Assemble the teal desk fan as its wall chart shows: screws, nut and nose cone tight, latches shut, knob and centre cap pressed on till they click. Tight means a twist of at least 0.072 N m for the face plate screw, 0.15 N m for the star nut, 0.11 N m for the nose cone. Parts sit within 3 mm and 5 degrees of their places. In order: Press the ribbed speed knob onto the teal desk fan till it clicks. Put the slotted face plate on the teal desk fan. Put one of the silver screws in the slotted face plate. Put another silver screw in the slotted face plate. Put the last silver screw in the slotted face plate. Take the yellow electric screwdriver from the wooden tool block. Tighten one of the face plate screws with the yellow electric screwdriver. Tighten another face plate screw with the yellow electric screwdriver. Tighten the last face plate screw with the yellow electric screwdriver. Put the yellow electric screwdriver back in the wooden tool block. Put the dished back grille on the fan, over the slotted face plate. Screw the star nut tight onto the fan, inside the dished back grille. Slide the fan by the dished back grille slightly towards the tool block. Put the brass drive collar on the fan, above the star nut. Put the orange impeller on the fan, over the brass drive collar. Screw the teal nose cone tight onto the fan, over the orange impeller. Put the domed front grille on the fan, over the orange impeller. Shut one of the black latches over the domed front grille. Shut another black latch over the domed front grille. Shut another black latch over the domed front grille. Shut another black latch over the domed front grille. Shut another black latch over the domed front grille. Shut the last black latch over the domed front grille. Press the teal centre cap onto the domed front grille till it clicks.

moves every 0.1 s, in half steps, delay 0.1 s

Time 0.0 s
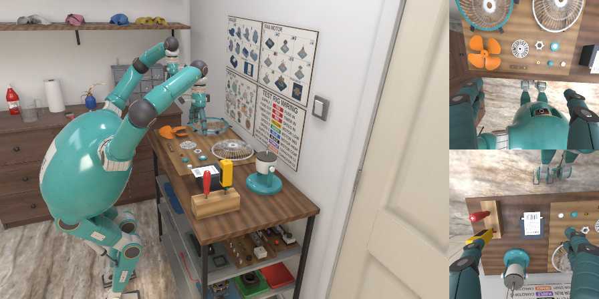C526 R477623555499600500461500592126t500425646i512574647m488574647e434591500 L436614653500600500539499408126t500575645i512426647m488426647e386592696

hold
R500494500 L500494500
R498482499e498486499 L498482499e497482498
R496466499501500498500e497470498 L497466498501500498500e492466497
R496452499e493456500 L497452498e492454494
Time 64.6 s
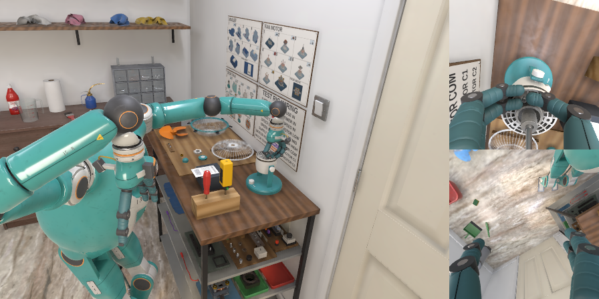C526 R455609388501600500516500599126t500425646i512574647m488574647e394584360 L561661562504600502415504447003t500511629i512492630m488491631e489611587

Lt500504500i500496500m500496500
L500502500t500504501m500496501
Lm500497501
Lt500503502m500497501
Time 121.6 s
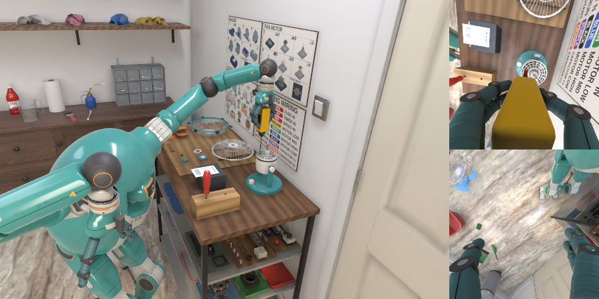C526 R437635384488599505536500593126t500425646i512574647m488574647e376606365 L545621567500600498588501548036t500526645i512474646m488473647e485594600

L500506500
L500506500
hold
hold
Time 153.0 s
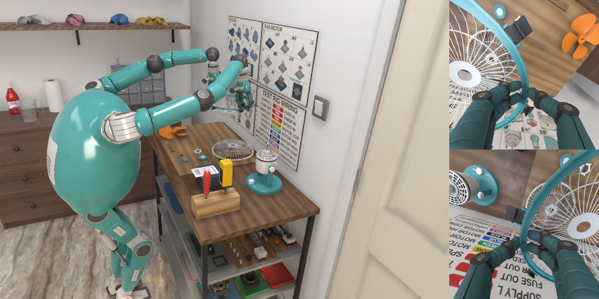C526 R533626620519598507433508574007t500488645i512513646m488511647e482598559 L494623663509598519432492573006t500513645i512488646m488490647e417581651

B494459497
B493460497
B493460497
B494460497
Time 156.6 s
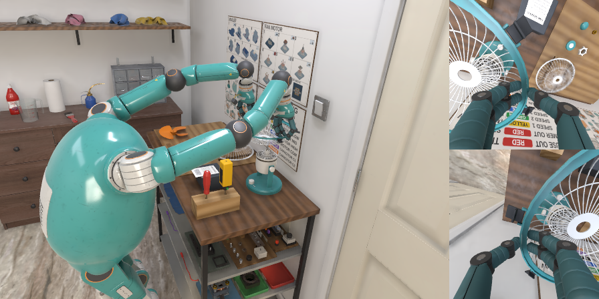C526 R566626540519598506436508576007t500488645i512513647m488511647e515601483 L529623584509598519435492576006t500513645i512489646m488490647e451582580

Re518522501 L500492500e504516513
R499498499e514524506 Le507522510
Re509520506 L499496499e506520506
R500496500e506512506 L500496500e504514501
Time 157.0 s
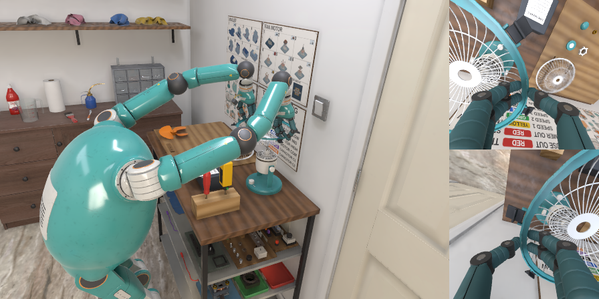C526 R567625540520598506436508576007t500488645i512513647m488511647e518606483 L529622584510598519435492576006t500513645i512489646m488490647e452586582

R500506500e504512504 L500506500e506514500
hold
R500500500 Lt500488495i500509497
hold
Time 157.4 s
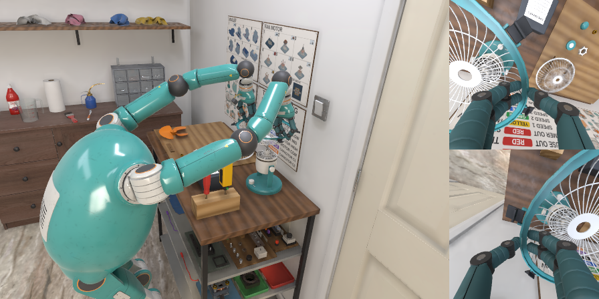C526 R567626540520598506436508577007t500488645i512513647m488511647e519607484 L529623584510598519435492576006t500513645i512489646m488490647e452588582

hold
hold
R507504507501498499500 L506504506501498499500
R514506514503498497500 L510506513503498497500
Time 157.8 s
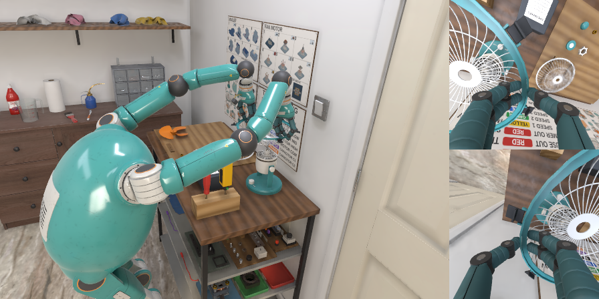C526 R567626540520598507436508576007t500488645i512513647m488511647e518607484 L529623585510598519435492575006t500513645i512489646m488490647e453588582

R520512520503498494500 L514512517504498496500
R521516524503498494500 L516516518504496496500
R518518521501496496500 L514518517503496497500
R514518517 L510520513503498497500
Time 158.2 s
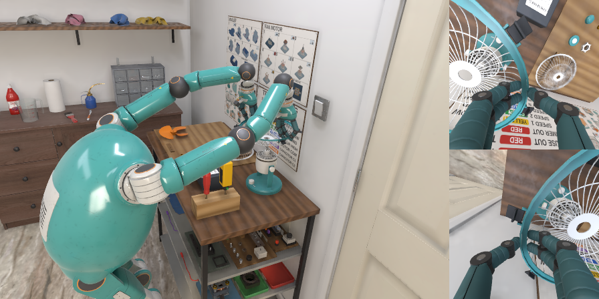C526 R571629545523597509434508575007t500488645i512513647m488511647e516606488 L532626588512597522433492573006t500513645i512489646m488490647e454590582

R510524510 L507526507501498499500
R506528506500500500500t500513494i500492497m500490497 L504528504499500501500
R504534501499500501500 L504532501497500503500
R504536501497500503500 L504536501497500503500
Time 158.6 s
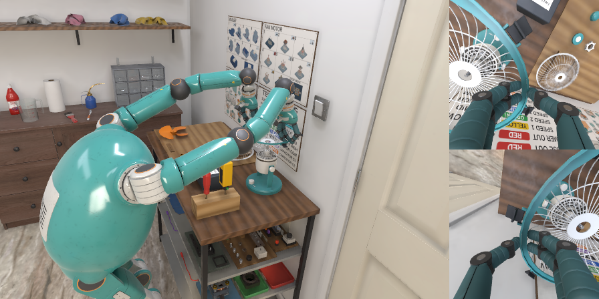C526 R573635546522597509434508575007t500488645i512513647m488511647e517609489 L534632590512597521432492573006t500513645i512489646m488490647e454593583

R503536503497500503500 L501536501497500503500
R500530503497500503500 L500530503499500504500
R499524501497500503500 L501524501499500504500
R500518500 L501518499
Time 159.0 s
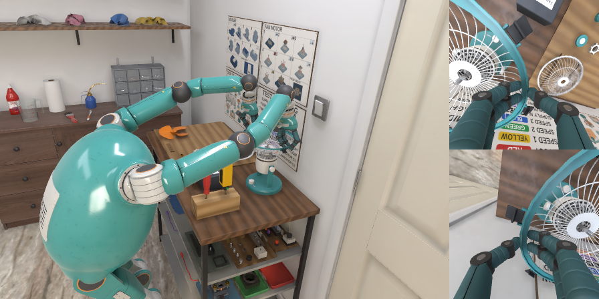C526 R573642547520598507434508574007t500488645i512513647m488511647e517613490 L534639590509598520433491573006t500513645i512489646m488490646e456596584

R501510501 L500510500
hold
R500500500
hold
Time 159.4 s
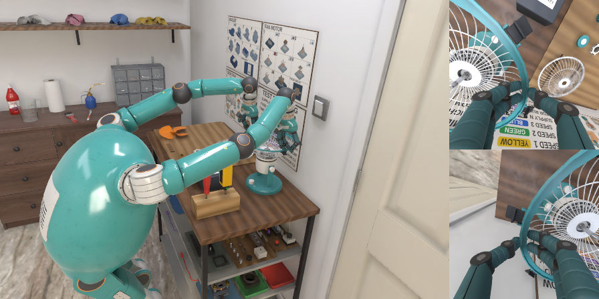C526 R573643547520598507434508574007t500488645i512513647m488511647e517613490 L534640590509598520433492573006t500513645i512489646m488490646e456597585

hold
R500506500 L500506500
R500514500 L500514500
R500518500 L500518500
R500518500 L500518500
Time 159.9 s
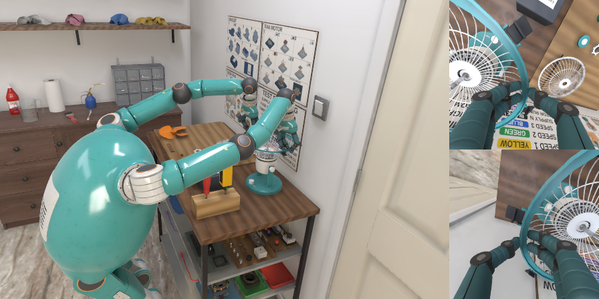C526 R573645547520598507434508574007t500488645i512513647m488511647e518615489 L534642590509598520433491573006t500513645i512489646m488490646e456598586

R500516500 L500516500t500488494m500508497
R500516500 L500514500
L500508500
L500504500
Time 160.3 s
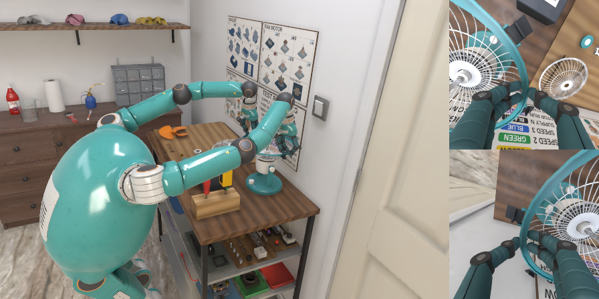C526 R573648547520598507434508574007t500488645i512513647m488511647e519618488 L534645590509598520432491573006t500513645i512489646m488490646e455599587

hold
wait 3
R500502500t500507497i500496499m500495498 Lt500494497i500505498m500504499
Rt500499500i500499500m500499500 Lt500499500i500501500m500501500
Rt500498500i500502500m500502500 Lt500501500i500498500m500498500
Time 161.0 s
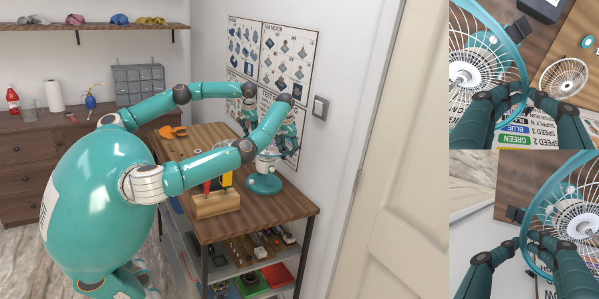C526 R573648547520598507434508574008t500487645i512513647m488511647e519618488 L534645590509598520433492573007t500514645i512489646m488490646e455599587

Rt500498500i500503500m500503500 Lt500502500i500497500m500497500
Rt500497500i500504500m500504500 Lt500503500i500496500m500496500
Rt500493500i500508500m500510500 Lt500508500i500492500m500490500
Rt500492500 Li500492500m500490500
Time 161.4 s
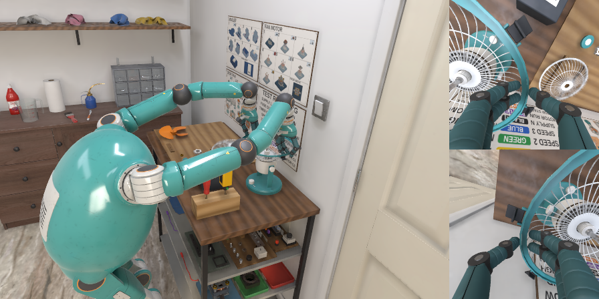C526 R573649547520598507434508574017t500483646i512517647m488516647e519618488 L534646590509598520432491573016t500518645i512484646m488485646e455599587

hold
Ri500502500m500502499 Lm500497500
Lm500499500
R500498500 L500498500
R500494500 L500494500
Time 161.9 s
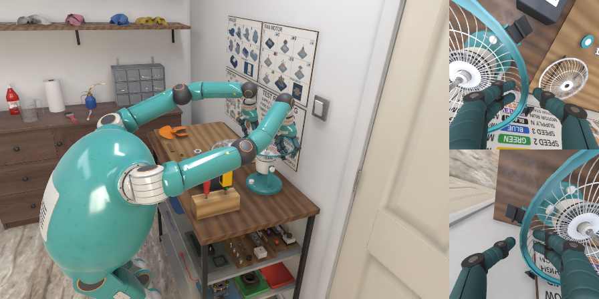C526 R573649547520598507434508574028t500477646i512522647m488522647e519618488 L534646590509598520432491573027t500523645i512478646m488478646e456599587

R500486500 L500488500
R500478500 L500480500
R500472500 L500470500
R500466500 L500462500
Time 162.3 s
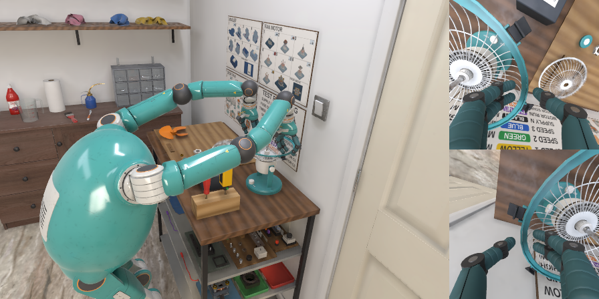C526 R573645547520598507434508574028t500477646i512522647m488522646e518614489 L534642590509598520433491573027t500523645i512478646m488478646e456598585

R499468501 L500468500
L500484500
R500498500
R501500499
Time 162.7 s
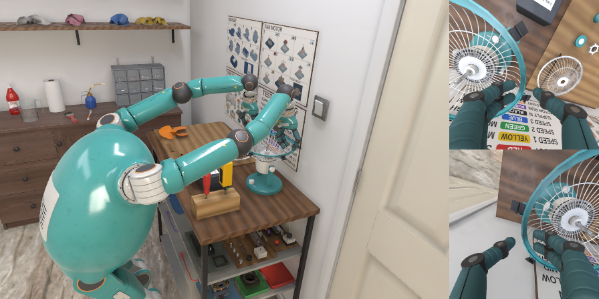C526 R573640547520598507434508574028t500477646i512522647m488522646e516611491 L534637590509598520433491573027t500523645i512478646m488478646e456596583

hold
R496490490 L492490506t500509500i500491500m500491500
R487474473499500501500 L480472517497500500500t500514500i500486500m500486500
R474466449500500503500 L459474536496500501500t500513500
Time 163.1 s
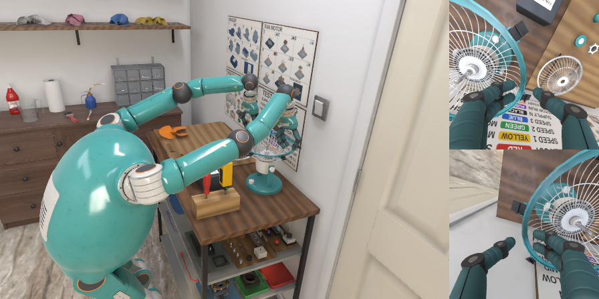C526 R573639545520598507434509574028t500477646i512522647m488522646e518611488 L533636591509598520433491573035t500527645i512475646m488474647e455595585

R463470427500500506500e545518409 L435500554494500503500i500492500
R456478411499500507500e543500388 L423524567494498503500
R450480405496500507500e529484377 L418534571494498503500
R447482403496500507500e518474383 L418536568493500504500
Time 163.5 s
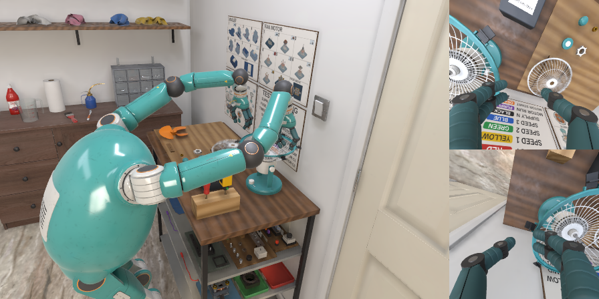C526 R564633530517598506433507574028t500477646i512522647m488522646e526612466 L519636603508598516432493573055t500537645i512464646m488465647e440593603

R447484403497500508500e507474385 L418542568493500504500
R449484404499500510500e497470390 L421546568493500504500
R450482405497500508500 L424550565492498503500
R450482405497500508500 L425558564492498503500
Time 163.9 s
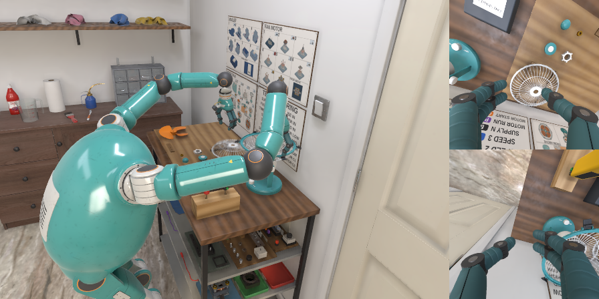C526 R553629509513599504433505574028t500477646i512522647m488522646e526607442 L502646617505599511432495574056t500537645i512464646m488464647e423598617

R450484405497500508500e461446391 L430564560493500504500
R450482405497500508500e450438391 L432568557493500504500
R449482404499502510500e449458401 L432568557493500504500
R450484405499500510500e454484413 L431572558493498504500
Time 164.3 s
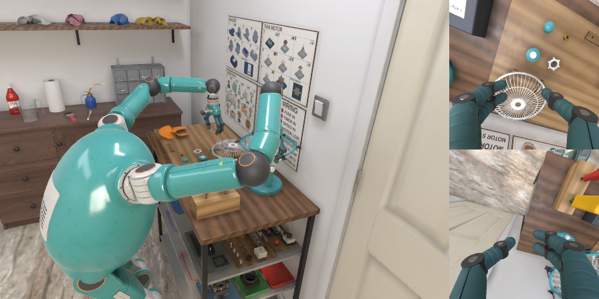C526 R542625489508600502433504574028t500477646i512522647m488522646e517598420 L487659630503600506432498573056t500537645i512464646m488464647e409604625

R452482407497500508500e456496420 L434570558494498503500
R454484410497500508500 L438572554494500503500e455520514
R457484418499500507500 L446566545494500503500
R464486431497500506500e460498449 L459560533496500501500
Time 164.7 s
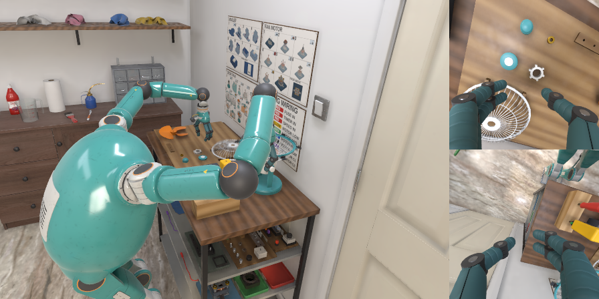C526 R532622469502600501433501574028t500477646i512522647m488522646e508597404 L474675642501600501432499573056t500537645i512464646m488464647e399609628

R471492444e460494458 L473560521
R480494463e470494470 L489544511
R490498482e486496486 L496518504500500500500
L500504500
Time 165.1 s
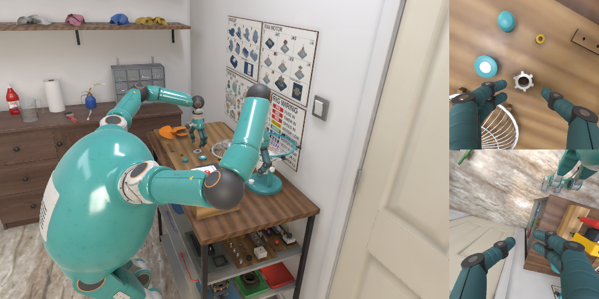C526 R526620459501600500433500574028t500477646i512522647m488522646e502597397 L469685646500600500432500573056t500537645i512464646m488464647e397612629

hold
hold
hold
L501504501500514500500
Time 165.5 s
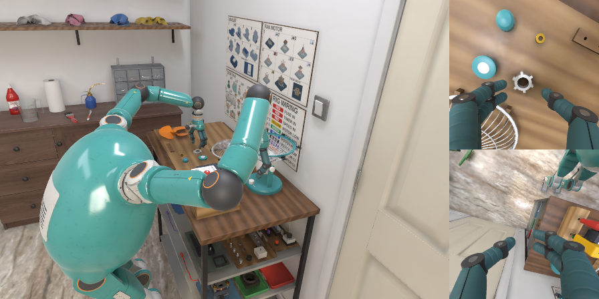C526 R526620458500600500433500574028t500477646i512522647m488522646e502596397 L469685646500600500432500573056t500537645i512464646m488464647e397612629

L501510501500530500500
L501514501500536500500
L501516501500534500500
L501522501500530500500
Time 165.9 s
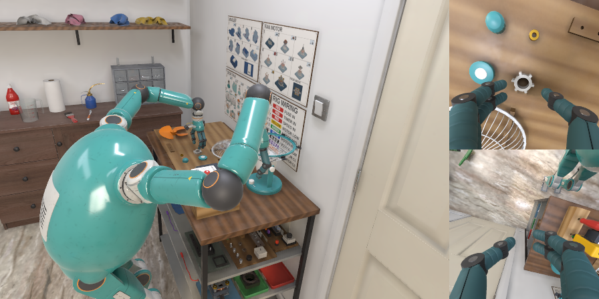C526 R526620458500600500433500574028t500477646i512522647m488522646e502596397 L469688646500600500448500585056t500537645i512464646m488464647e398613630

L500528500500526500500
L500536500
L500536500500504500500
L499524501
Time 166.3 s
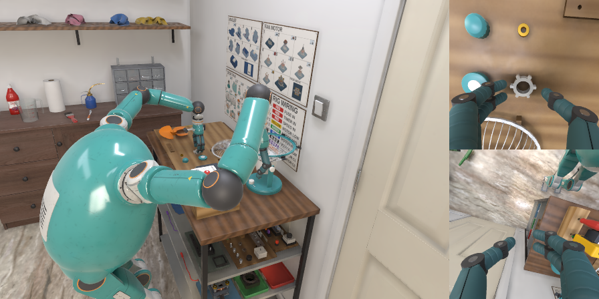C526 R526620458500600500433500574028t500477646i512522647m488522646e502596397 L469694646500600500461500592056t500537645i512464646m488464647e399616630

hold
hold
hold
Lt500495500i500505500m500505500
hold
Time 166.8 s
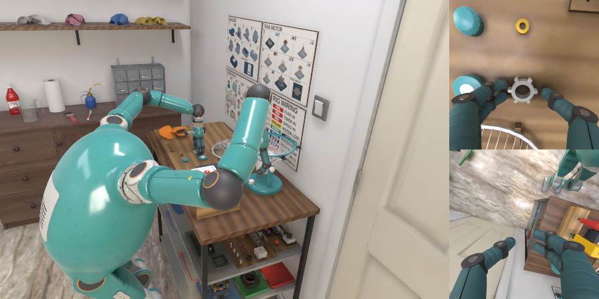C526 R526620458500600500433500574028t500477646i512522647m488522646e502596397 L469696646500600500461500592056t500537645i512464646m488464647e399616630

Lt500495500m500505500
Lt500495500i500505500m500505500
Lt500495500i500505500m500505500
Lt500495500m500505500
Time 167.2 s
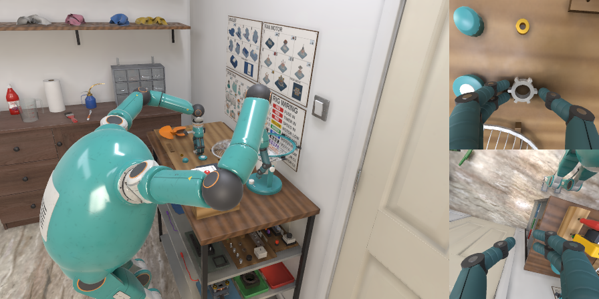C526 R526620458500600500433500574028t500477646i512522647m488522646e502596397 L469696646500600500461500592043t500531646i512470646m488470647e399616630

Lt500495500i500504500m500505500
Lt500499500i500504500m500501500
Lt500495499m500504499
Lt500484495i500511497m500512497
Lt500473489i500518494m500520493
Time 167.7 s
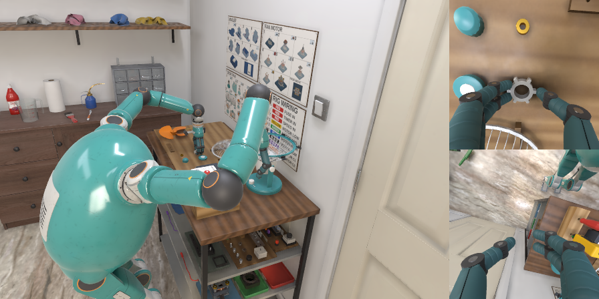C526 R526620458500600500433500574028t500477646i512522647m488522646e502596397 L469696646500600500461500592037t500528646i512473647m488473647e399616630

Lt500471487i500522492m500523492
Li500523492m500523492
hold
Lt500473489
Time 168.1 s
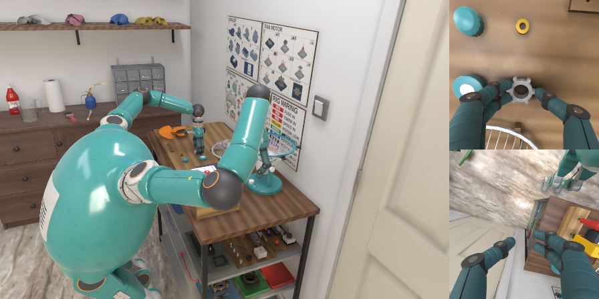C526 R526620458500600500433500574028t500477646i512522647m488522646e502596397 L469696646500600500461500592034t500525644i512474646m488474646e399616630

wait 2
L500470500
L500440500
L503412500
L501402499
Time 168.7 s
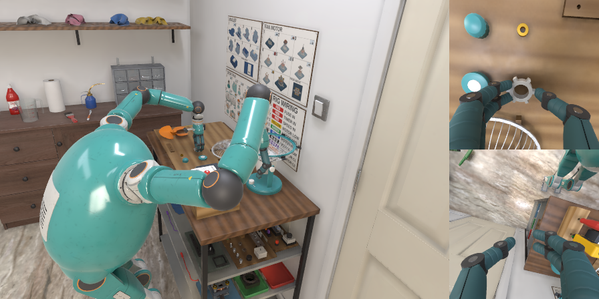C526 R526620459500600500433500574028t500477646i512522647m488522646e502596397 L469688646500600500461500592034t500525645i512474646m488474646e398613630

L501392499
L500392500e496462490
L500396500e503460489
L500402500
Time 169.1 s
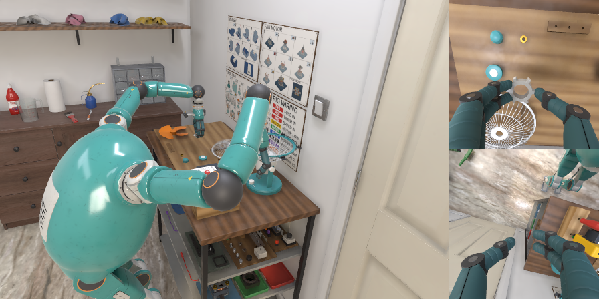C526 R526620459500600500433500574028t500477646i512522647m488522646e502597397 L469665646501600500461500592034t500525645i512474646m488474646e396605628

L503414500
L503428500
L500460500
L500486500
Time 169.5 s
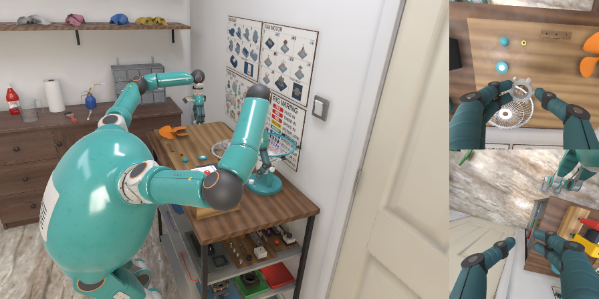C526 R526620458500600500433500574028t500477646i512522647m488522646e502597397 L469648646500600500461500592034t500525645i512474646m488474646e398601626

hold
hold
R499492499 L500492500
R496474499e494476497 L499472499501500499500e499498501
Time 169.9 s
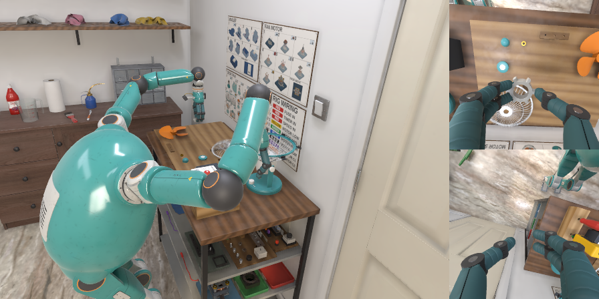C526 R526620458500600500433500574028t500477646i512522647m488522646e502597397 L469647646500600500461500592034t500525645i512474646m488474646e398601626

R494456497501500499500e490456496 L497450497503500497500e497488500
R496446499e490448496 L496442499e500474494
R499456499e494454500 L497456500e507474490
R503464500e493456501 L503468500e510476487
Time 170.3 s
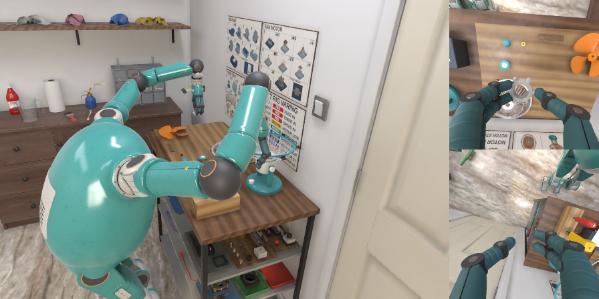C526 R525609458501600501433500574028t500477646i512522647m488522646e500587397 L468635646502600501461499592034t500525645i512474646m488474646e398596625

R507486504499500501500e497472503 L504492501499500501500e513494490
R509504506497500503500 L504512501497500503500e514512497
L503514503
R501502501
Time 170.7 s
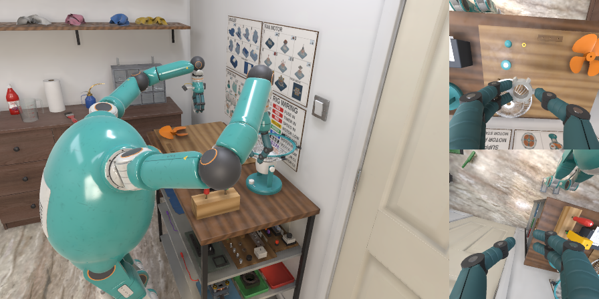C526 R526608459499600499433500574028t500477646i512522647m488522646e501584398 L469636646500600499461500592034t500525645i512474646m488474646e401597624

hold
hold
B500500498
R500500500 L500500500 B500500491
